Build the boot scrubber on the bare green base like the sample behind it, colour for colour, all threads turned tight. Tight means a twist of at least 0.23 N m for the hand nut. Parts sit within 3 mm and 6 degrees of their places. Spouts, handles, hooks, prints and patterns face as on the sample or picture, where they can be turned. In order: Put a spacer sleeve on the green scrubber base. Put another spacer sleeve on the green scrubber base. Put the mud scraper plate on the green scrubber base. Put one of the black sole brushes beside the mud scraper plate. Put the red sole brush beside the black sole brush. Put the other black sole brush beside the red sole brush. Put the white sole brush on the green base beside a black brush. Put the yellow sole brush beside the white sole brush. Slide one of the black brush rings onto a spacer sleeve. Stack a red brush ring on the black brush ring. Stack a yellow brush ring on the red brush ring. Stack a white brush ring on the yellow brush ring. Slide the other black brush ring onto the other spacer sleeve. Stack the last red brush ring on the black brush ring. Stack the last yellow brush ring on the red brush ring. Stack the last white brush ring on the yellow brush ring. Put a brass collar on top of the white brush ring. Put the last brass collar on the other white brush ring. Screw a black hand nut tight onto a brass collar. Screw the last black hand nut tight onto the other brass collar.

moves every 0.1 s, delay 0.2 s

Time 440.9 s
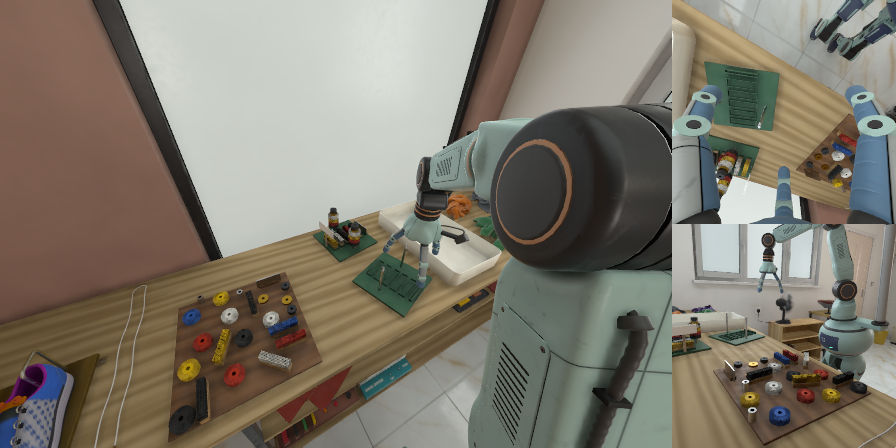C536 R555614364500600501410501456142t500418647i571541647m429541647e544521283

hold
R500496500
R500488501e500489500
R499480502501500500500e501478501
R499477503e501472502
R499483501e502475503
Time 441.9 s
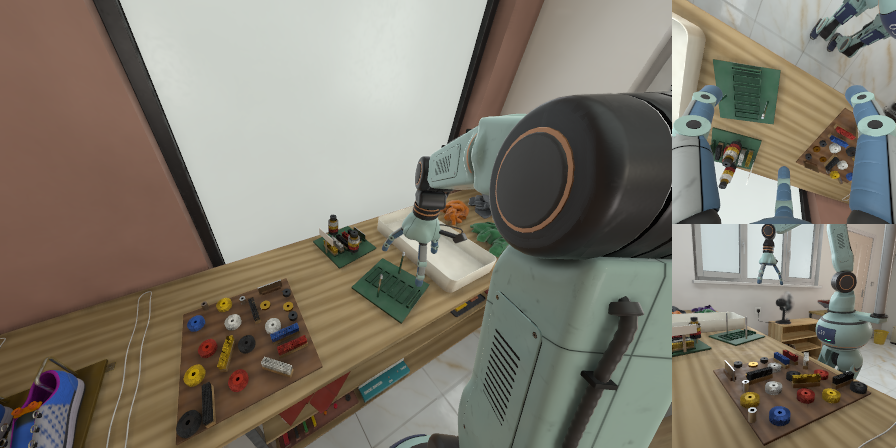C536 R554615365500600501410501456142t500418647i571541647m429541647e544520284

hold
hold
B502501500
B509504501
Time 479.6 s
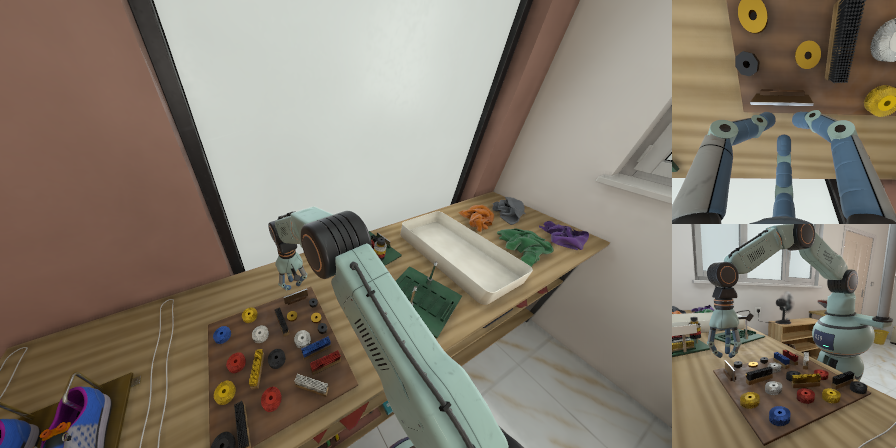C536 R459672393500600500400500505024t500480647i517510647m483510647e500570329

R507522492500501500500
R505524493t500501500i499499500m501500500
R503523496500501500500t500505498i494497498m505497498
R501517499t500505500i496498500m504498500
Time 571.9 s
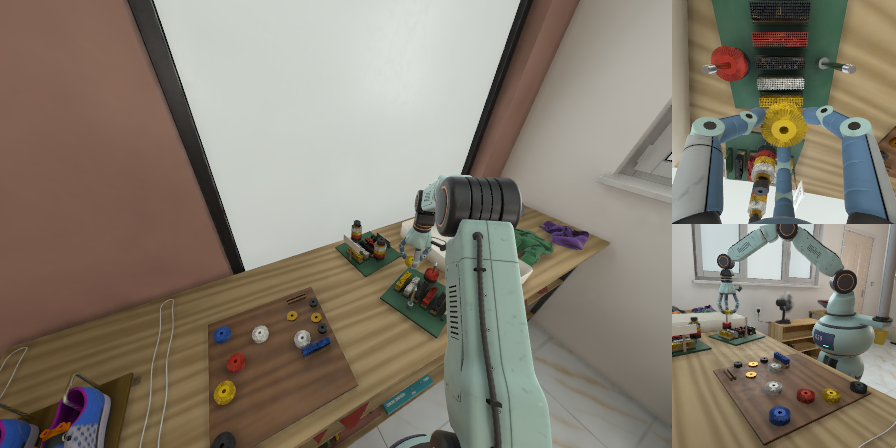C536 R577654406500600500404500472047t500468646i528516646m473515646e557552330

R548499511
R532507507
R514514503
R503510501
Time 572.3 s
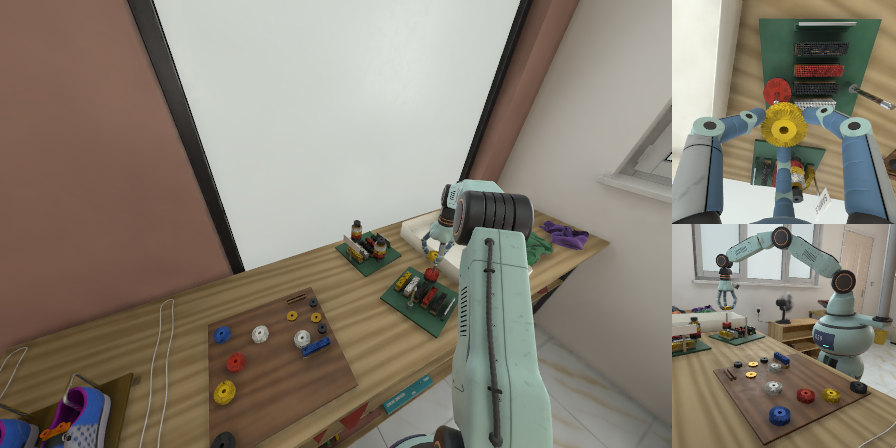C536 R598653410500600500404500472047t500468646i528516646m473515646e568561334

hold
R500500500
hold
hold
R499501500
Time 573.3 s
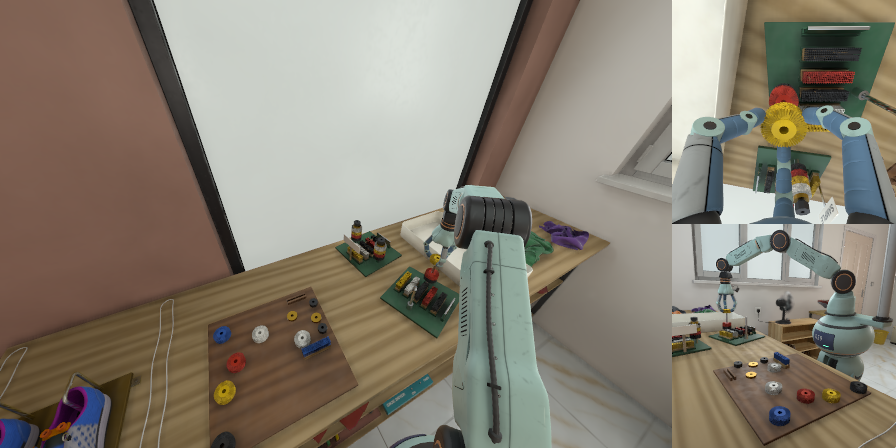C536 R600657411500600500404500472047t500468646i528516646m473515646e571565335

R500524500
R500529500
R500525500
R500518500
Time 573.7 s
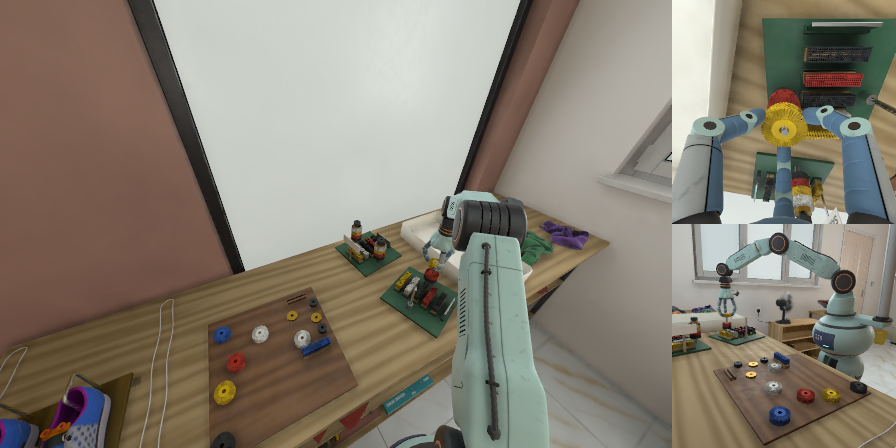C536 R600665411500600500404500472047t500468646i528516646m473515646e571568337

R500508500
hold
hold
Rt500506498i492495497m508495497
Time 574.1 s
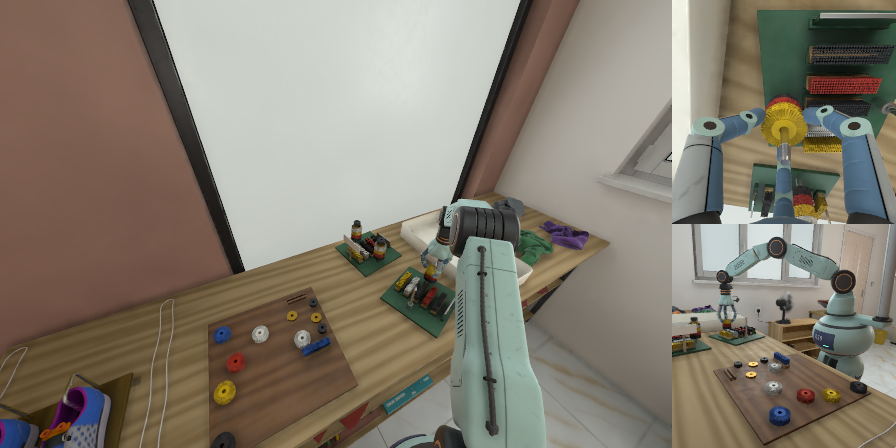C536 R600673411500600500404500472047t500468646i528516646m473516646e572572339

Rt500502499i497498499m503498499
R500499500t500499500i501501500m499501500
R500497500t500497500i503502500m497502500
R500488500t500497500
R498477499
R494464497m498501500
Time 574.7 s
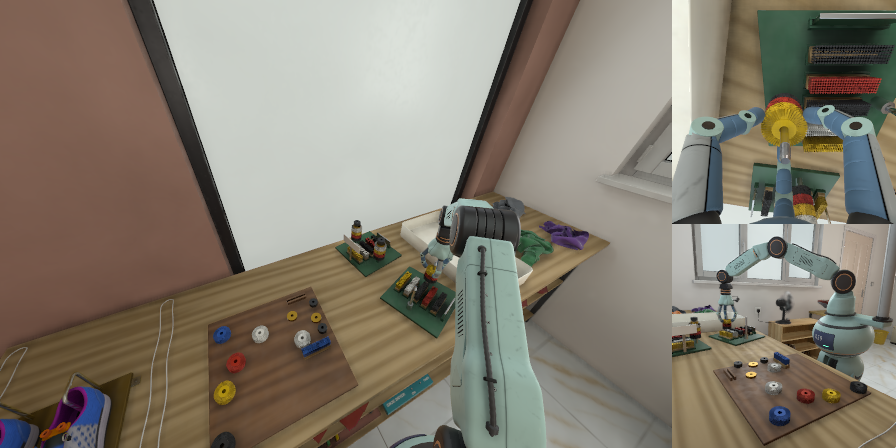C536 R600672411500600500404500472051t500466646i529517646m471517646e572572338

R487457494t500499500i501501500
R474460488500501500500
R463470482500502500500
R456484479
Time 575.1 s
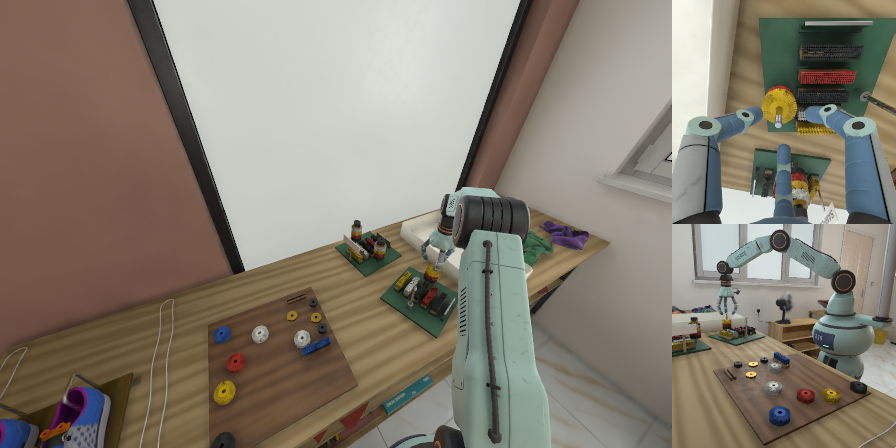C536 R597658409500600500404501472056t500464646i531518646m469518646e569562334

R452497478499502501500
R452506477499502501500
R451510477499502500500
R452511477500502500500
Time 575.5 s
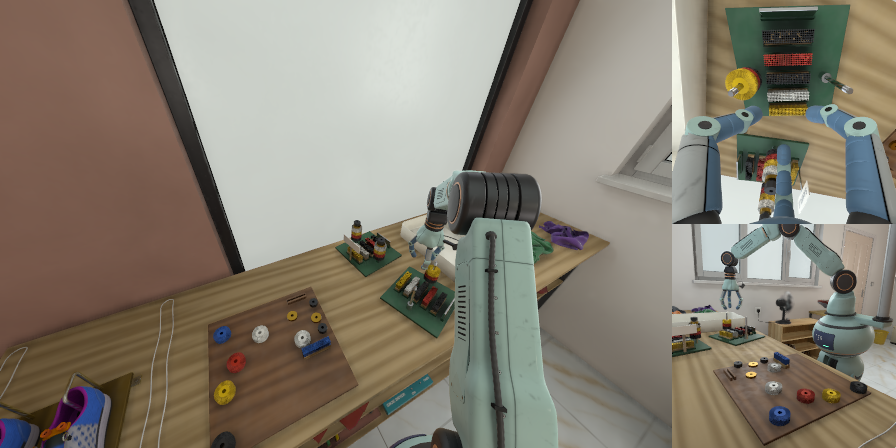C536 R579650401500600500403500475057t500464646i532519646m469518646e559548327

R452512477500502501500
R453512478499502501500
R453512478499502500500
R452512477
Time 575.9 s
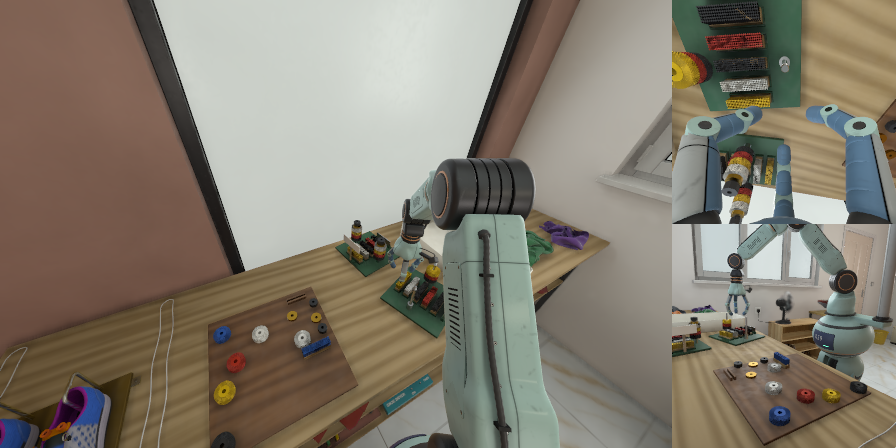C536 R558655391500600501403500478057t500464646i532519646m469518646e549541322

R452511477500501500500
R452512477500502501500
R452512477500502501500
R453511478500502500500
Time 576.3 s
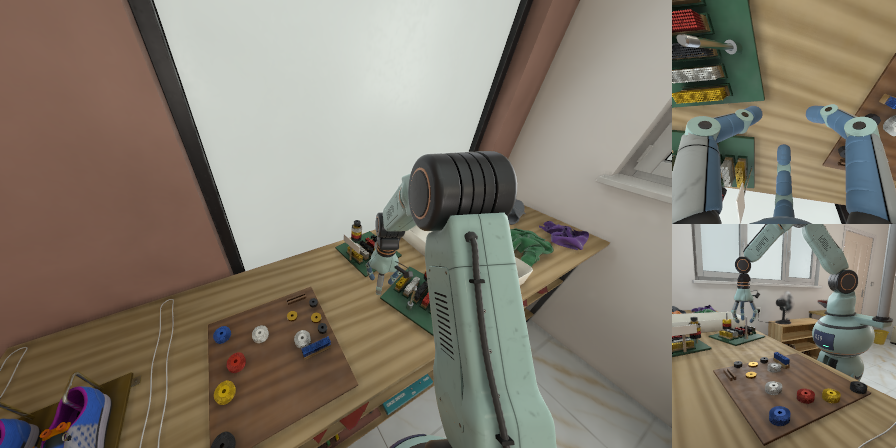C536 R537661381501600500402501480057t500464646i532519646m469518646e539538318

R453511478500502500500
R452512477500502501500
R452512477499502501500
R453512477
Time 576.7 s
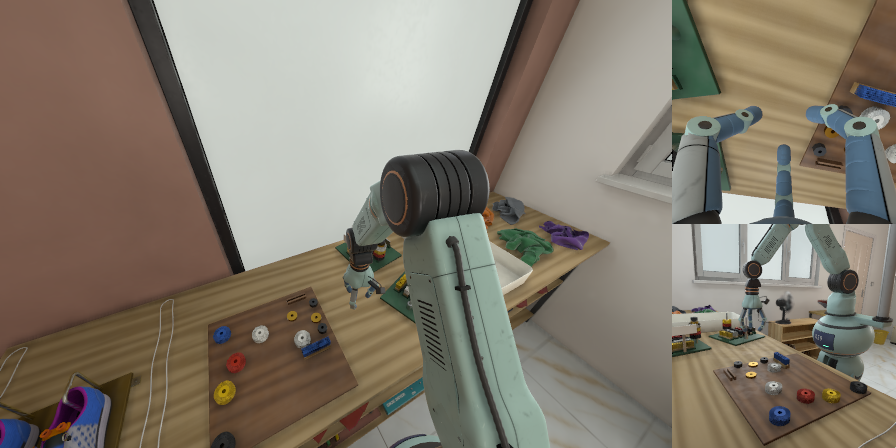C536 R516666371501600501401501483057t500464646i532519646m469518646e529538316

R453512478500501500500
R452512477500502500500
R453512478500502501500
R455513479500502501500
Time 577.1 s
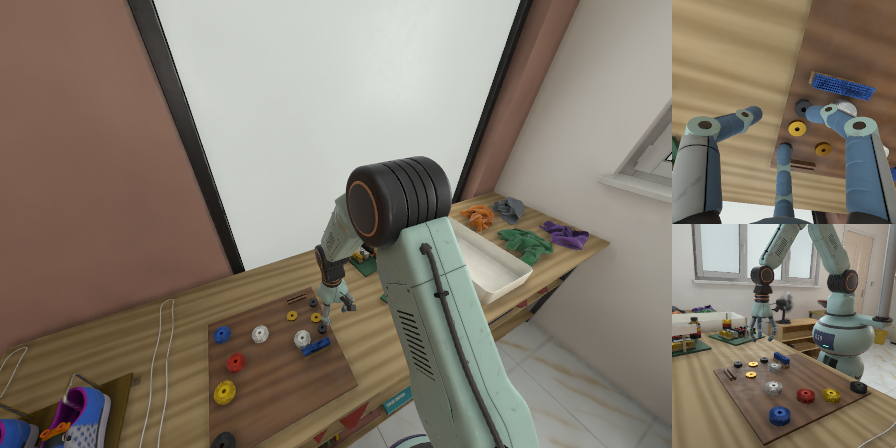C536 R495671361501600500401501486057t500464646i532519646m469518646e517540314

R460514481
R472514487500501501500
R485514492
R496508498
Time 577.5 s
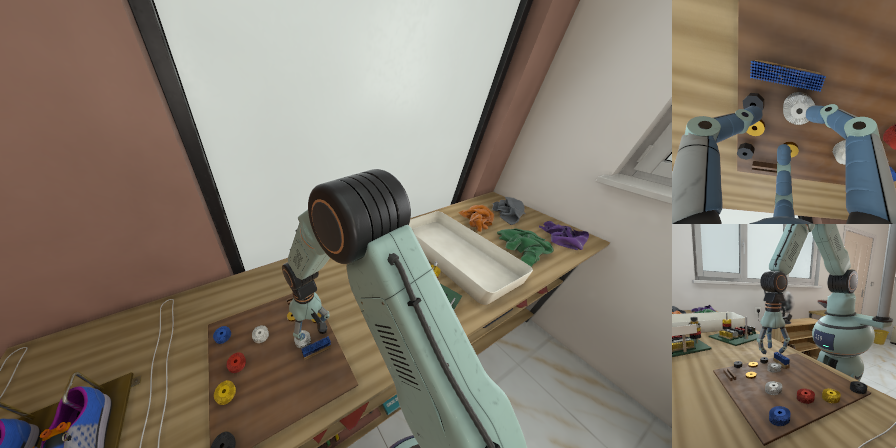C536 R475677352501600500401501488057t500464646i532519646m469518646e506544312

hold
R500500500500500500500
hold
R500500500
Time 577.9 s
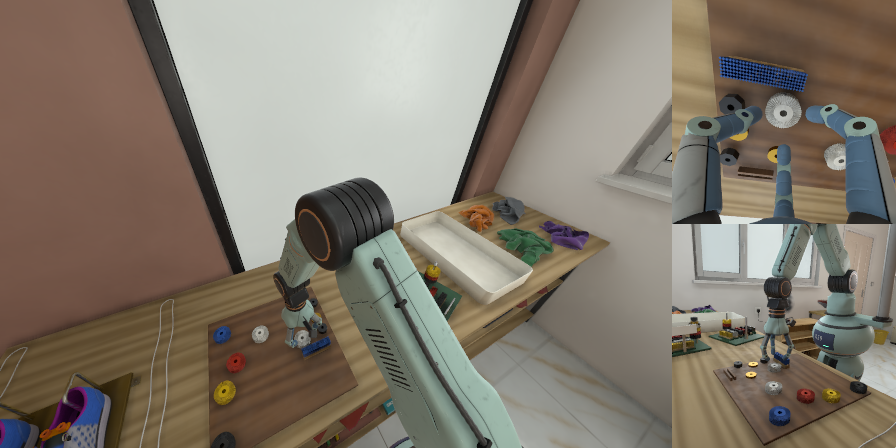C536 R471681350500600500401500489057t500464646i532519646m469518646e503547312

hold
hold
hold
R501511501
R501522501
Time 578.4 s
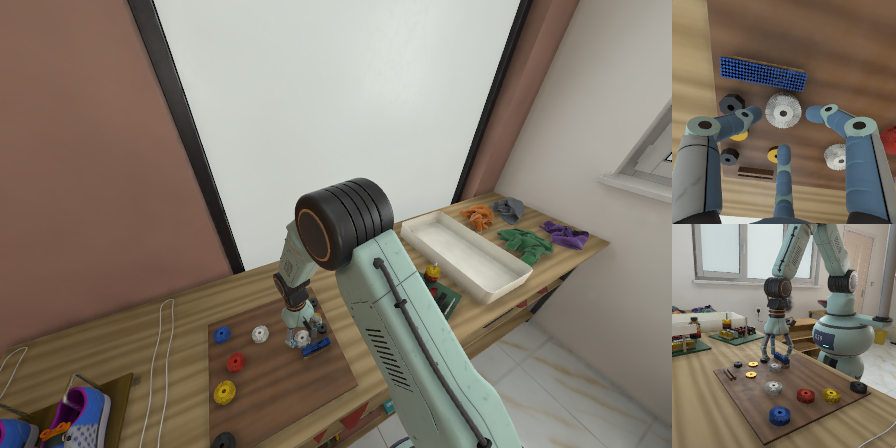C536 R471681350500600500401500489057t500464646i532519646m469518646e503547312

R500524501t500503500i496497499m504498499
R500520500i497498500m504498500
R501512500t500504501i497498501
R501506500t500504501i497498501m503498501
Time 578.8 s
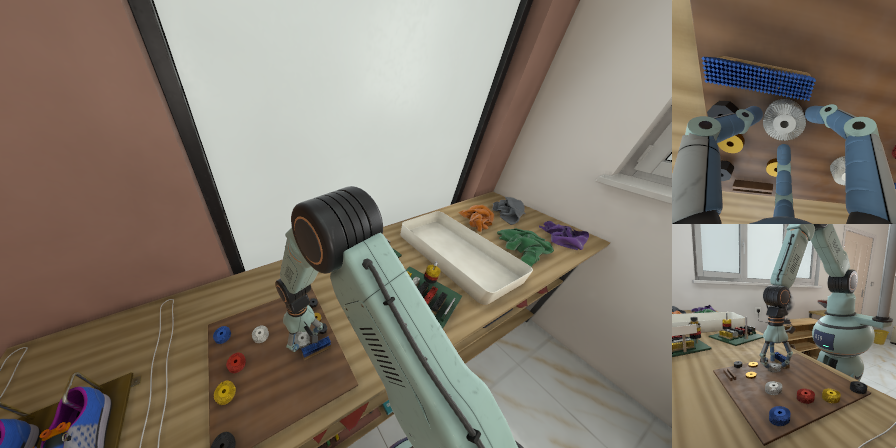C536 R472689350500600500401500489054t500465646i530518646m470517646e500551315

Rt500501500i499500500m499500500
Rt500502499i496497499m504498499
Rt500506498i491495497m509495497
Rt500510497i488492496m513493496
